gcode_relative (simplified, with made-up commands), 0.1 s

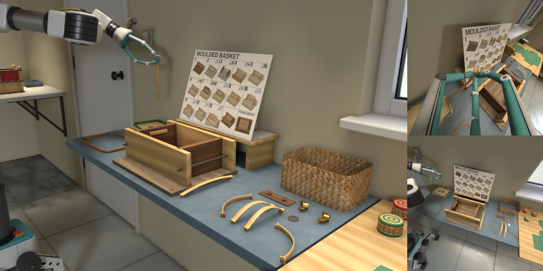R 600 -456 362, 43 -73 -54, -90 -40 -19, 0, tips 0 -8 199, 4 4 199, -4 4 199. Base. Camera -357 -1635 483, 69 66 -28, 69 -72 0

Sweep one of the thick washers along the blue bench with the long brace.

G91 G1 X6.9 Y23.4 Z-0.7 A0.6 B-0.9 C3.2 S5.6
